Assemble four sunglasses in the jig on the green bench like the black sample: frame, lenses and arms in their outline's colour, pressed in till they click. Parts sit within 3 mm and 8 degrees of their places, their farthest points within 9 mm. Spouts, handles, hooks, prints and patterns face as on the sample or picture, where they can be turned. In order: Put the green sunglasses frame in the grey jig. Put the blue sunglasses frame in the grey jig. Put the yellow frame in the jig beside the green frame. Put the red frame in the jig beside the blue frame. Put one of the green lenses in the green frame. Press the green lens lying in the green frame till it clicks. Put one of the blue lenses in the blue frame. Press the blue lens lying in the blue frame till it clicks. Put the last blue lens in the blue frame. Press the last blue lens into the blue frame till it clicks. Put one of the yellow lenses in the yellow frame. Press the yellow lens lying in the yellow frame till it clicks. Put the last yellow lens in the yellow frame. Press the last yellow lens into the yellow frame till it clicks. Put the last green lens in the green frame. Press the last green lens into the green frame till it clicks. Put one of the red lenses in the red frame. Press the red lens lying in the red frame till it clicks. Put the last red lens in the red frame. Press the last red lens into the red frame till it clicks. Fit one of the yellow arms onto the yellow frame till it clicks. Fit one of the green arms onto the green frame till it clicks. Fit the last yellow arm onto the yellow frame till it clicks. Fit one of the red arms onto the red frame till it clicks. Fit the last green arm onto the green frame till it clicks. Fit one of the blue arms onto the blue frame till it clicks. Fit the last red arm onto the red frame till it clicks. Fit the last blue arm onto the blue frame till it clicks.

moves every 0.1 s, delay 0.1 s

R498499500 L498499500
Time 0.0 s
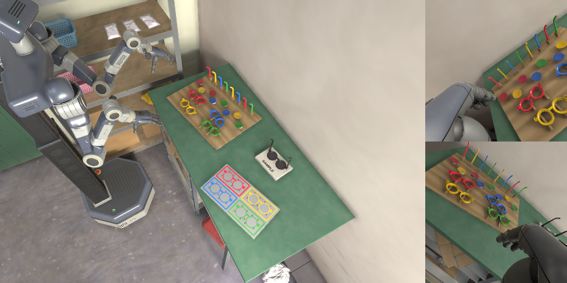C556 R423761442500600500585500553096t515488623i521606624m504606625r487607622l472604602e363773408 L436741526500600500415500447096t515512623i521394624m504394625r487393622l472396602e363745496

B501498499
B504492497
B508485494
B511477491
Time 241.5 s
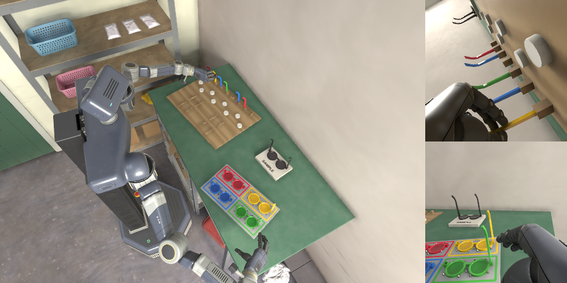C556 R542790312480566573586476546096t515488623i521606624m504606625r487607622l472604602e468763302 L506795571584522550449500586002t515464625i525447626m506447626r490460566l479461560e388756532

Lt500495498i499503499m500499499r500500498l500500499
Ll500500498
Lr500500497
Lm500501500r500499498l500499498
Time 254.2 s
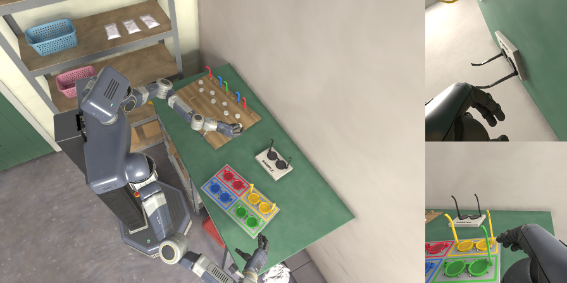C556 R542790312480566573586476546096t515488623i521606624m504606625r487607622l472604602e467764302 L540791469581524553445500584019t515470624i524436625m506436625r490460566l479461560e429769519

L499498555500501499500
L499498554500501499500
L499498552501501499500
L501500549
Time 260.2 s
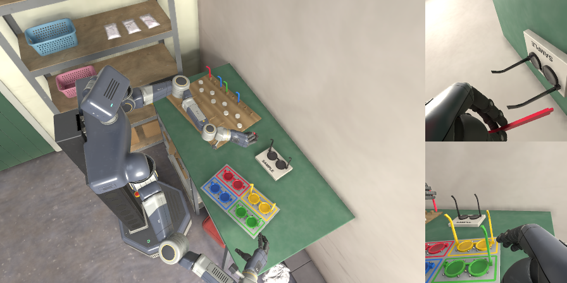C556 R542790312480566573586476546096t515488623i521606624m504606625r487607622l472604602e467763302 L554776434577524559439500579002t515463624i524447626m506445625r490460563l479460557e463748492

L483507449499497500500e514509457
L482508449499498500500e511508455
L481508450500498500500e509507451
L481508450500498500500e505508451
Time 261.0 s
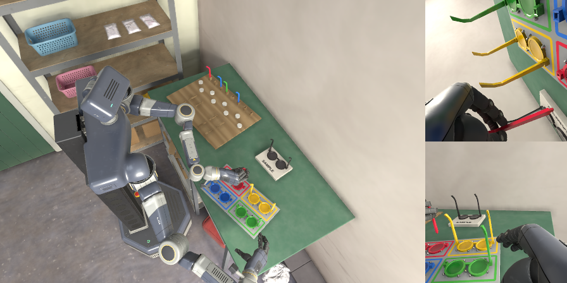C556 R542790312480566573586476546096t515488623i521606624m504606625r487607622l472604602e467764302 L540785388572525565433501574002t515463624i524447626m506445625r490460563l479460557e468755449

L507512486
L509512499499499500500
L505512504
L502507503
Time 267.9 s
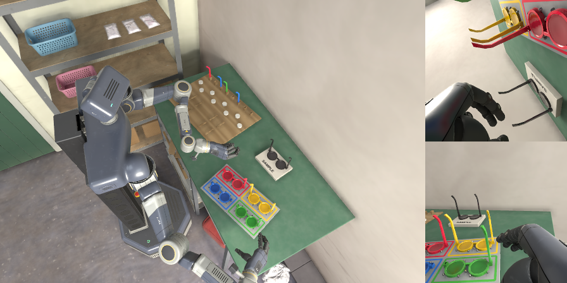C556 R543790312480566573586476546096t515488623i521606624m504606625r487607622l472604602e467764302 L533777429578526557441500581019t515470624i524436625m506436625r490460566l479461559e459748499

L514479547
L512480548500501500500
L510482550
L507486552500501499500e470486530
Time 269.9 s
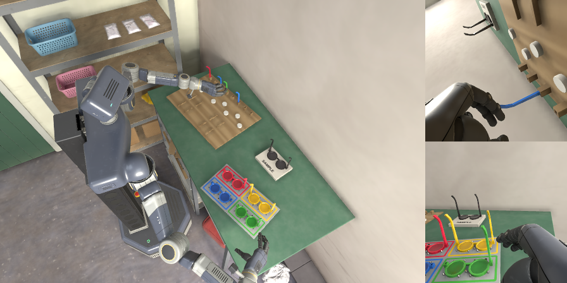C556 R542790312480566573586476546096t515488623i521606624m504606625r487607622l472604602e468764302 L517787535583523551447500585019t515470624i524436625m506436625r490460566l479461559e385759531

L502518527
L507514517
L508509509
L505504503
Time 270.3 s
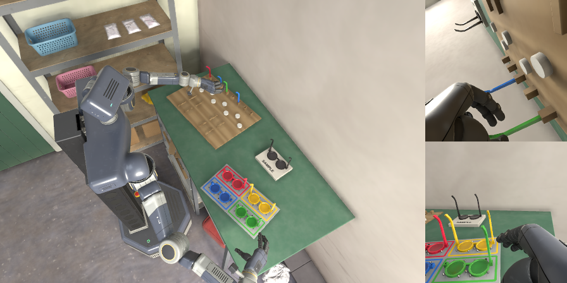C556 R542790312480566573586476546096t515488623i521606624m504606625r487607622l472604602e468764302 L519794546583523551448500585019t515470624i524436625m506436625r490460566l479461559e390763530

hold
hold
L503499503
L508499505500501499500
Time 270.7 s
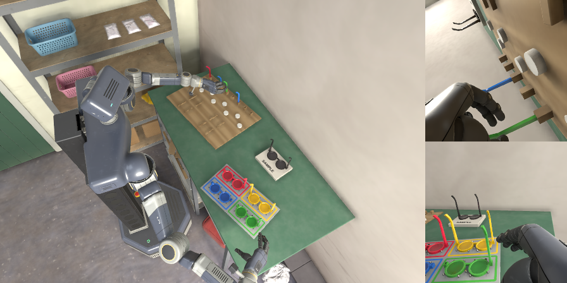C556 R542790312480566573586476546096t515488623i521606624m504606625r487607622l472604602e468764302 L520795546583523551448500585019t515470624i524436625m506436625r490460566l479461559e391764530

L509499506
L508499506
L504499503
hold
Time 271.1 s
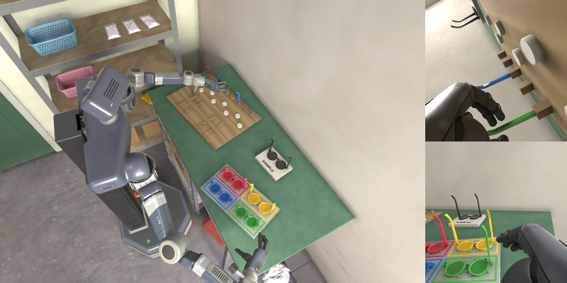C556 R542790312480566573586476546096t515488623i521606624m504606625r487607622l472604602e468764302 L524795549584522550449500586019t515470624i524436625m506436625r490460566l479461559e395764530

hold
Lt500496500i500504500m500505500
hold
Li500504500m500505500
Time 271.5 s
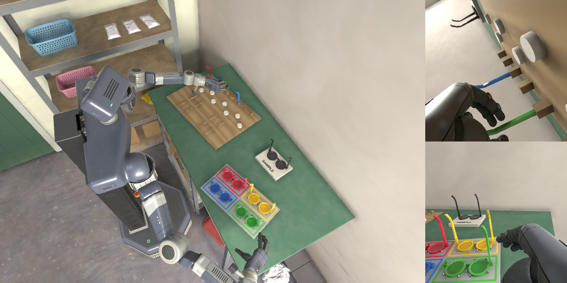C556 R542790312480566573586476546096t515488623i521606624m504606625r487607622l472604602e468764302 L524795549584522550449500586015t515468624i524438625m506438625r490460566l479461559e395764530

Lt500497500i500504500m500505500
Lt500497500i500504500m500505500
Li500504500m500505500
Lt500497500i500505500m500505500
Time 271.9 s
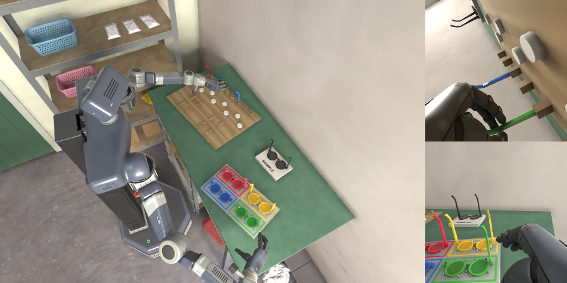C556 R542790312480566573586476546096t515488623i521606624m504606625r487607622l472604602e468764302 L524795549584522550449500586005t515464624i524443625m506445625r490460566l479461559e395764530

Lt500497500m500504500
Lt500501500i500505500m500501499
Lt500497499i499501499m500502498
Li499500499m500502499r500500498l500500499
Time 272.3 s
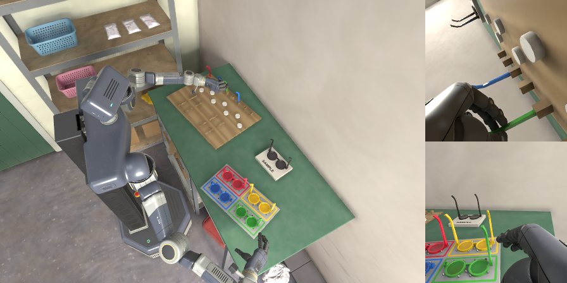C556 R542790312480566573586476546096t515488623i521606624m504606625r487607622l472604602e468764302 L524795549584522550449500586003t515465625i524447626m506447625r490460566l479461559e395764530

Lt500495499m500503500l500500498
Lr500499498
hold
hold
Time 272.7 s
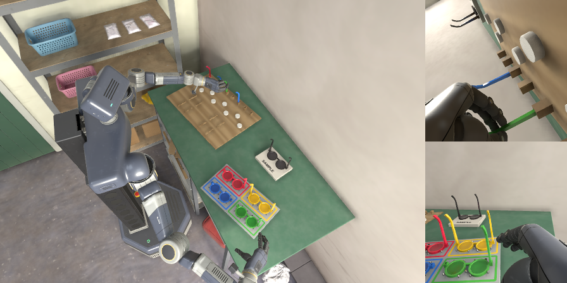C556 R542790312480566573586476546096t515488623i521606624m504606625r487607622l472604602e468764302 L524795549584522550449500586002t515464624i523446625m507448626r490460564l478461558e395764530

L499492500
L498484500
L495472498
L491464493
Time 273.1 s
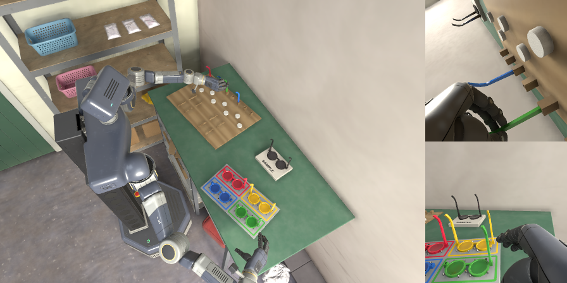C556 R542790312480566573586476546096t515488623i521606624m504606625r487607622l472604602e468764302 L524790548584522550449500586002t515464624i523446625m507448626r490459563l478461557e393759532

L485470477
L481483460
L485491451500499500500
L492493447
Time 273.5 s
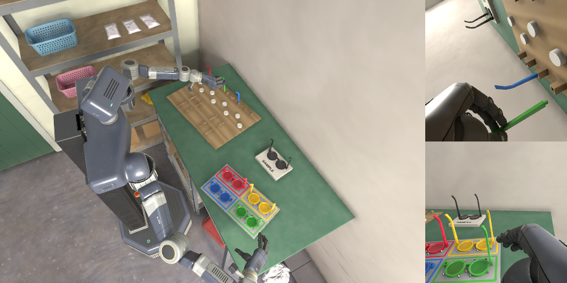C556 R542790312480566573586476546096t515488623i521606624m504606625r487607622l472604602e468764302 L517779536583522550448500586002t515464624i523445625m507448626r490459563l478461557e385751533

L496494446500499501500
L497496446
L496496445
L496495445500499500500
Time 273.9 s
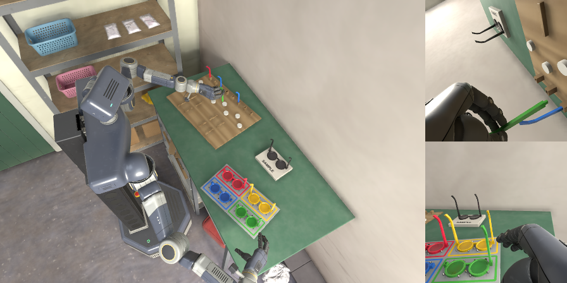C556 R542790312480566573586476546096t515488623i521606624m504606625r487607622l472604602e468764302 L516777512582523552447500585002t515464624i523445625m507448626r490459563l478461557e390749534

L496495446
L497495446501499500500
L497495446e542504495
L497496446500499500500
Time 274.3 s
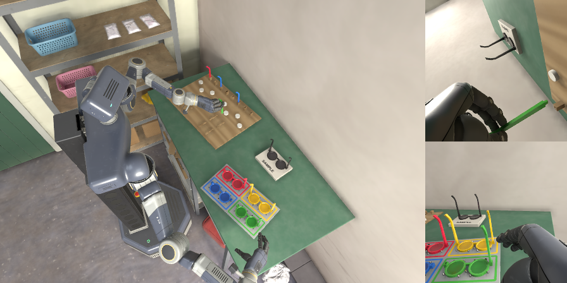C556 R542790312480566573586476546096t515488623i521606624m504606625r487607622l472604602e468764302 L515775487582523553446499584002t515464624i523445625m507448626r490459563l478461557e405751534

L497496447
L498497447500499500500
L500498446500498500500e558514472
L501500446e557514465
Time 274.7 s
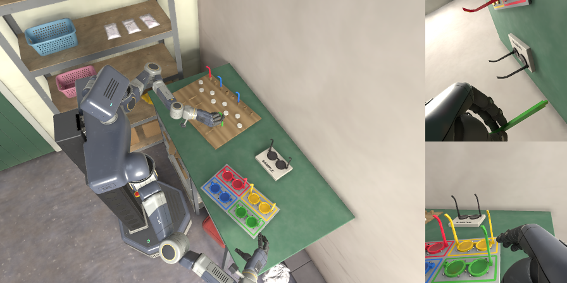C556 R542790312480566573586476546096t515488623i521606624m504606625r487607622l472604602e468764302 L515774463581523554445499583002t515464624i523445625m507448626r490459563l478461557e429757525

L502500446500499500500e553513458
L503501446500499501500e549512453
L504503446e543510449
L505504446500499500500e537508447
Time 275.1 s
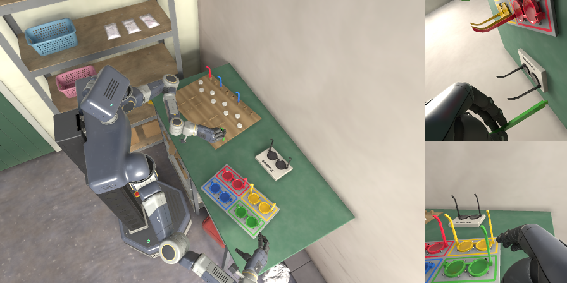C556 R542790312480566573586476546096t515488623i521606624m504606625r487607622l472604602e468764302 L517775438579525556443498582002t515464624i523445625m507448626r490459563l478461557e450762505

L506504446e531505445
L507506446e525504445
L508507447500500500500e520502445
L509507447500499500500e516499445
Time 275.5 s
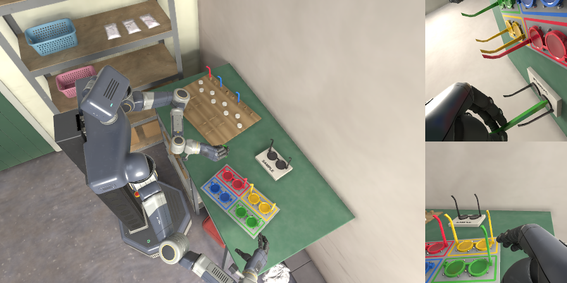C556 R542790312480566573586476546096t515488623i521606624m504606625r487607622l472604602e467764302 L521777414578524557442498581002t515464624i523445625m507448626r490459563l478461557e462764480

L509507447e511498445
L509507448500500500500e506497446
L510507448499500500500e502495446
L510507448499500500500
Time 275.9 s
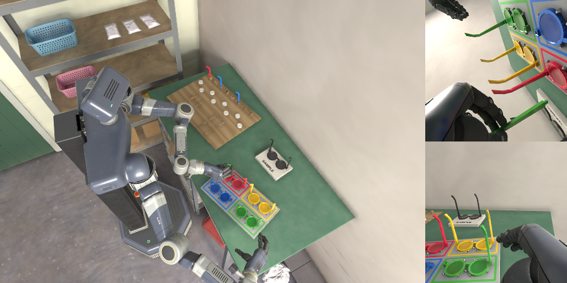C556 R543790312480566573586476546096t515488623i521606624m504606625r487607622l472604602e467764302 L526781391577525559440497580002t515464624i523445625m507448626r490459563l478461557e466763456

L509508450500500500500
L509509453
L510510459
L509511466499500500500
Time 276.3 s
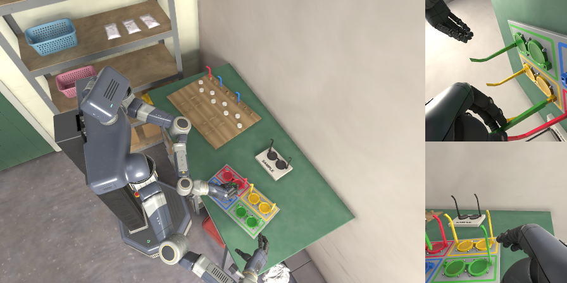C556 R543790312480566573586476546096t515488623i521606624m504606625r487607622l472604602e467764302 L530785369576525560439497579002t515464624i523445625m507448626r490459563l478461557e461761433

L507512479
L505511491
L503507498
hold
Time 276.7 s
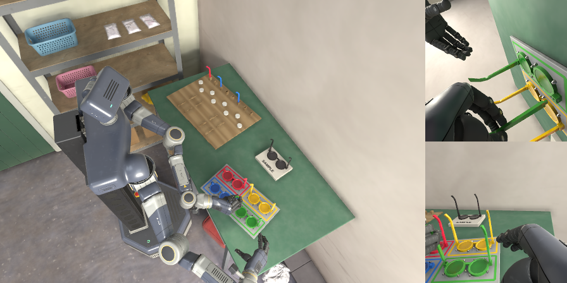C556 R542790312480566573586476546096t515488623i521606624m504606625r487607622l472604602e467764302 L534791361576525560438497579002t515464624i523445625m507448626r490459563l478461557e456761424

hold
hold
L499499501502502501500
L499499501503503502500
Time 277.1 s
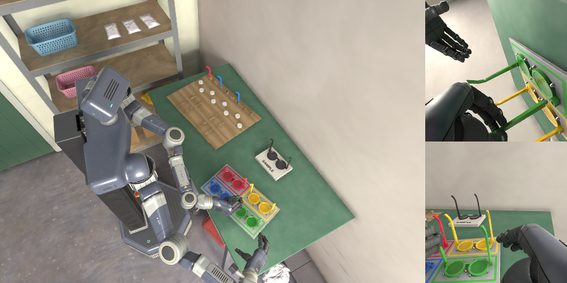C556 R542790312480566573586476546096t515488623i521606624m504606625r487607622l472604602e467764302 L534791360576525560439497579002t515464624i523445625m507448626r490459563l478461557e456761424

L499499502503502502500
L499498501503502501500
L499499501502502501500
L498501501
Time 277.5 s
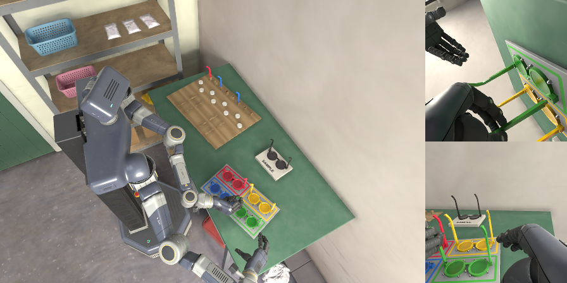C556 R543790312480566573586476546096t515488623i521606624m504606625r487607622l472604602e467764302 L534791360578525558442491581002t515464624i523445625m507448626r490459563l478461557e457761426

L498503501
L499503501
L499502501
L498502501
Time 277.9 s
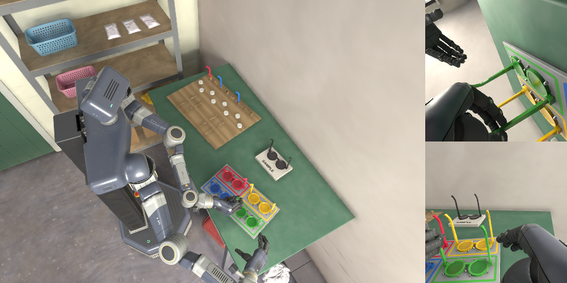C556 R543790312480566573586476546096t515488623i521606624m504606625r487607622l472604602e467764302 L534793361578525558442491581002t515464624i523445625m507448626r490459563l478461557e457761426

L498502501
L498501501
L498500500
hold
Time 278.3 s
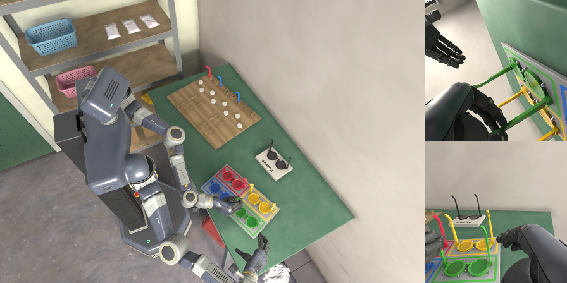C556 R543790312480566573586476546096t515488623i521606624m504606625r487607622l472604602e467764302 L534794361578525558443491581002t515464624i523445625m507448626r490459563l478461557e457761426

L499499501
hold
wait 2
L498499501498499498500t500485495i499506498m499508495r500500499l501500499
L498499501496498497500t503469485i497514494m498515490r500500498l500499498
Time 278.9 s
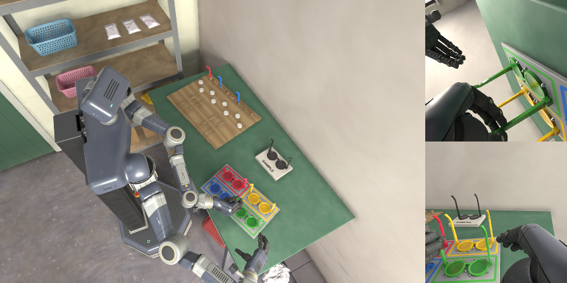C556 R543790312480566573586476546096t515488623i521606624m504606625r487607622l472604602e467764302 L534794361578525558442492581002t515464624i523446625m507448626r490459563l478461557e457762425

L498499502495498496500t506456473i495522490m497523484r500500497l501499498
L498499502496498496500t507455470i495522489m497524483l501499498
L499501502498499498500r500500497l500499498
L499503501t507456471l500500498
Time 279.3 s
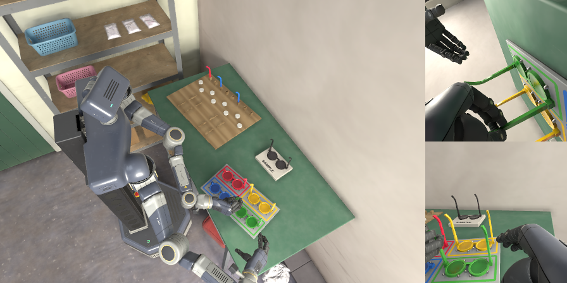C556 R543790312480566573586476546096t515488623i521606624m504606625r487607622l472604602e467764302 L534794361577524559440499580000t515461623i524448625m506449625r490459561l479460555e456762425

L499504501r500499497l500500498
L498506501l500499498
L499507501
L498509501r500499498l500499498
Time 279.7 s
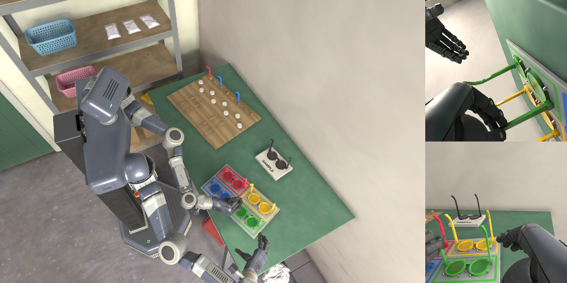C556 R542790312480566573586476546096t515488623i521606624m504606625r487607622l472604602e467764302 L534794361578524559440500580000t514461623i524448625m506449625r490458558l478459552e456763424

hold
L498508501
L498504501e501496499
L498500501e502496500
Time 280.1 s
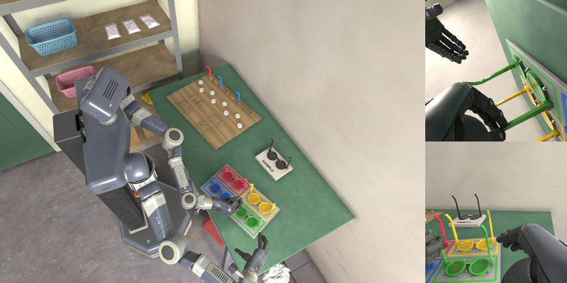C556 R542790312480566573586476546096t515488623i521606624m504606625r487607622l472604602e468764302 L534794361578523559440500580000t514461623i523448625m506449625r490458556l478458551e456762424

L498497501
L498496501
L498496501
hold
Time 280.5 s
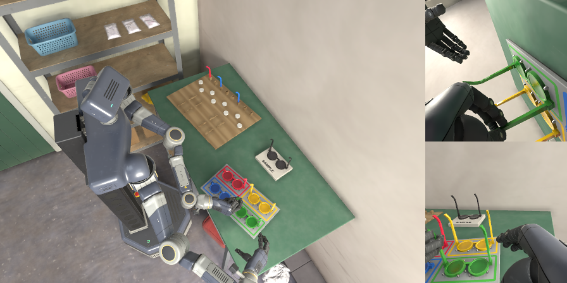C556 R543790312480566573586476546096t515488623i521606624m504606625r487607622l472604602e467764302 L534794361577525558440500580000t515461623i524448625m506449625r490458556l478458551e457762425

hold
hold
L500500501499498501500
L500501501498496503500t505465482i496516492m498519488
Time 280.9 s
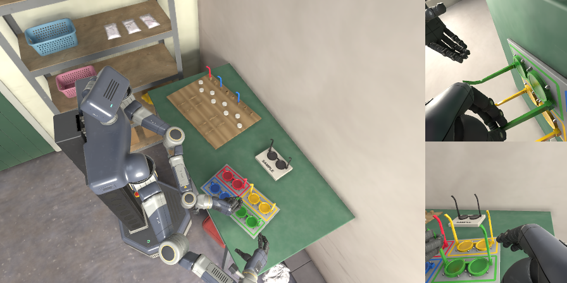C556 R542790312480566573586476546096t515488623i521606624m504606625r487607622l472604602e467764302 L534793361577525559439500580000t515461623i524448625m506449625r490458556l478458551e456761424

Lt501487496i499506498m499507497
Lt500501500i500499500m500499500
Lt500502500i500498500m500498500
L499499501t500502499i500497499m500497499
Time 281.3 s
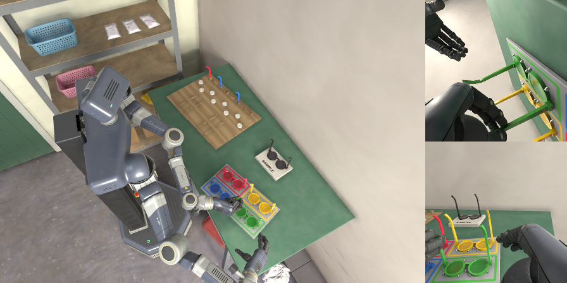C556 R543790312480566573586476546096t515488623i521606624m504606625r487607622l472604602e467764302 L534794361575528561437499578002t515463624i524446625m506447626r490458556l478458551e456761423

Lt500503499i500496499m500496499
Lt500505500i500494500m500492500r500500503l500502504
Lr500501504l500501503
L497499500t500504501i500494501m500494500r500502507l501502506
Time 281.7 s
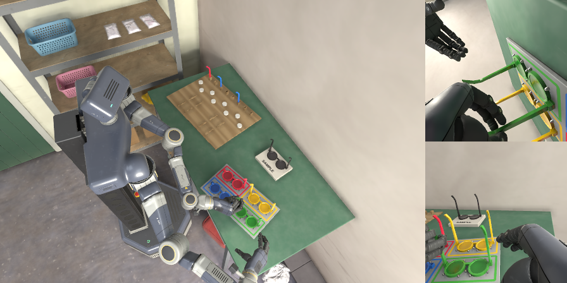C556 R543790312480566573586476546096t515488623i521606624m504606625r487607622l472604602e467764302 L534794361575528561437499578012t515468624i523441625m506441625r490458557l478459553e456761423

L493499497r500500504l501501503
L487499493m500498500r500500504l500500503
L476499494r500500502l500500502
L467498499
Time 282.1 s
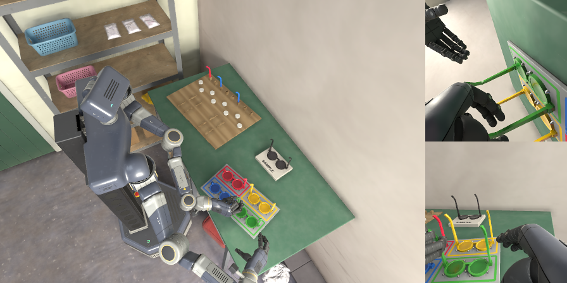C556 R543790312480566573586476546096t515488623i521606624m504606625r487607622l472604602e467764302 L531794359575528561437499578019t515471624i524436625m506436625r490459563l478460557e455762422

L465497516r500500502
L469496534r500500502l500500501e515511537
L484496548e517509547
L500496554500500500500r500501501e515507551
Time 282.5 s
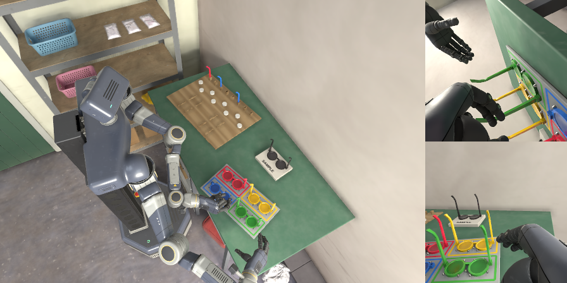C556 R542790312480566573586476546096t515488623i521606624m504606625r487607622l472604602e467764302 L517793367575528560438500578019t515471624i524436625m506436625r490459566l478461559e460766438

L511497554l501500501
L518497552501500499500
L521497550501501499500
L522496550
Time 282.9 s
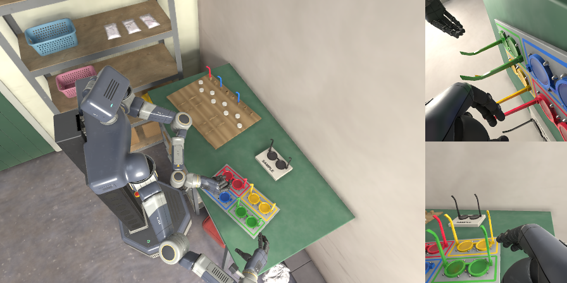C556 R543790312480566573586476546096t515488623i521606624m504606625r487607622l472604602e467764302 L523792391576527559439500579019t515471624i524436625m506436625r490460566l479461560e463768461

L523497550501501500500e498495547
L523497550501501499500e496492546
L522496550500501499500
L521497550500501500500
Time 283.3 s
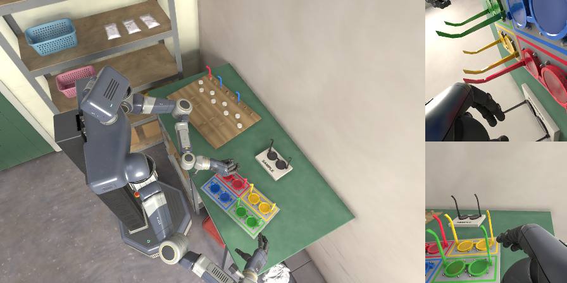C556 R543790312480566573586476546096t515488623i521606624m504606625r487607622l472604602e467764302 L533790413577526558440500580019t515471624i524436625m506436625r490460566l479461560e461766482

L520497550500501500500
L518497551500501499500e485491539
L514497552500502499500
L510498554
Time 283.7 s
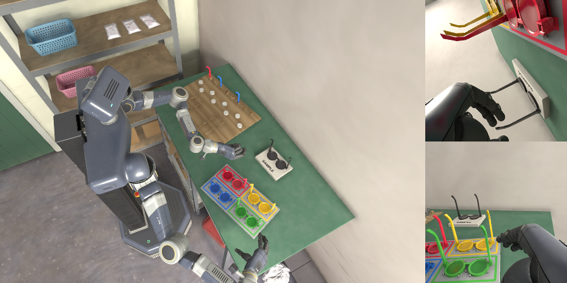C556 R542790312480566573586476546096t515488623i521606624m504606625r487607622l472604602e467764302 L542789435579525556442500581019t515471624i524436625m506436625r490460566l479461560e453763500

L507498555500501499500
L504498554501501499500e474491533
L500499554501502500500e472490531
L497499555e469492529
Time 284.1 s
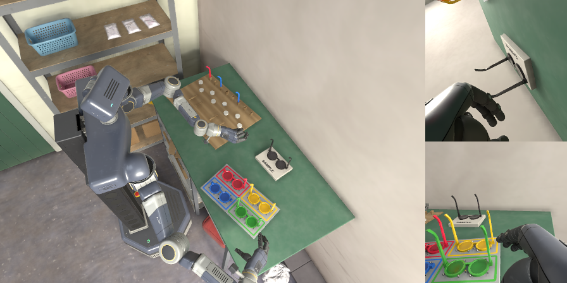C556 R542790312480566573586476546096t515488623i521606624m504606625r487607622l472604602e468764302 L545789459580524555444500583019t515471624i524436625m506436625r490460566l479461560e441760516

L493500555500501499500e465495527
L489500554500501499500e463498523
L486501553500501499500e461499520
L485501553500501499500e462500516
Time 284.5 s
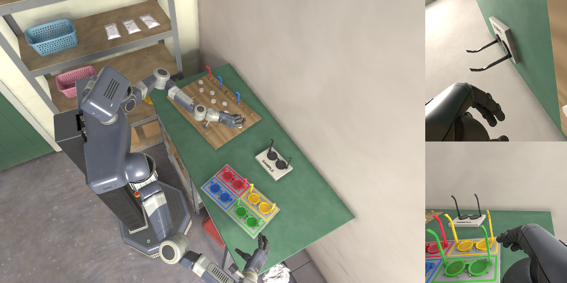C556 R542790312480566573586476546096t515488623i521606624m504606625r487607622l472604602e468764302 L542789484581523553445500584019t515471624i524436625m506436625r490460566l479461560e423759527

L485501553500501500500e462503512
L486501552500501500500e464507508
L488502549500501499500e469511503
L490504546500501499500
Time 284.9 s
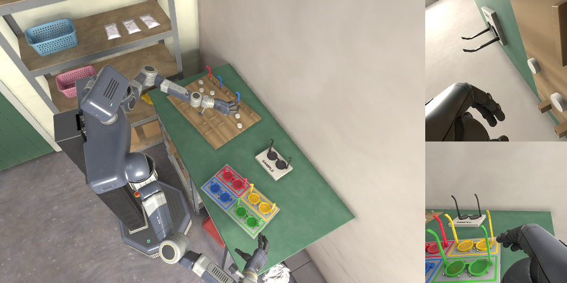C556 R542790312480566573586476546096t515488623i521606624m504606625r487607622l472604602e468764302 L535790506582523552447500585019t515471624i524436625m506436625r490460566l479461560e407761530

L497506539500501500500
L504509532
L508510520
L509509510
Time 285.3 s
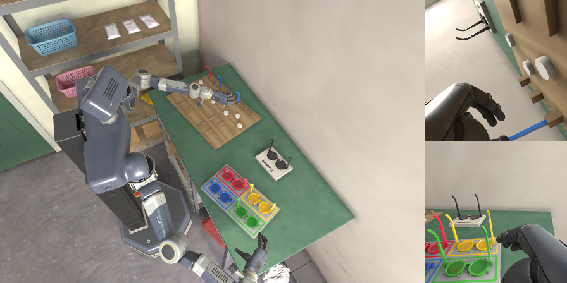C556 R542790312480566573586476546096t515488623i521606624m504606625r487607622l472604602e468764302 L535793523583523551448500585019t515471624i524436625m506436625r490460566l479461560e404767528

L505504503
L500500501
hold
hold
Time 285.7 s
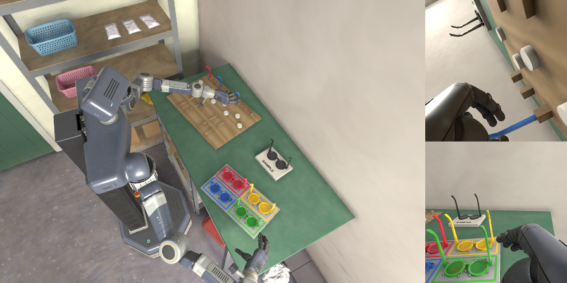C556 R542790312480566573586476546096t515488623i521606624m504606625r487607622l472604602e468764302 L537795524583523551448500585019t515471624i524436625m506436625r490460566l479461560e405769527

L504500503500501500500
L509500505
L509499506
L508499505
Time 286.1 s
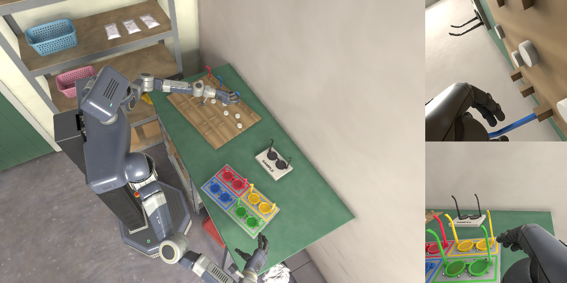C556 R542790312480566573586476546096t515488623i521606624m504606625r487607622l472604602e468764302 L540795525584523550449500586019t515471624i524436625m506436625r490460566l479461560e409769527

L504499503
L500499501
hold
Lt500495500i500505500m500505500
hold
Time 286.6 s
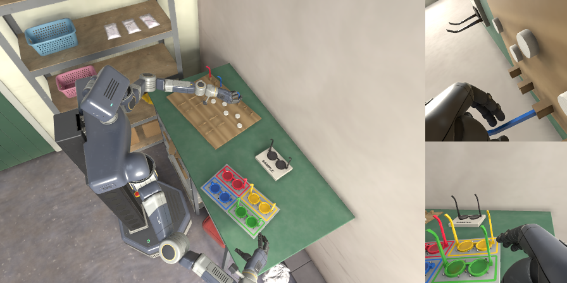C556 R542790312480566573586476546096t515488623i521606624m504606625r487607622l472604602e468764302 L542795526584523550449500586019t515471624i524436625m506436625r490460566l479461560e410769526

Lt500495500i500505500m500505500
Lt500495500i500506500m500505500
L499499501t500495500i500505500m500505500
Lt500495500i500506500m500505500
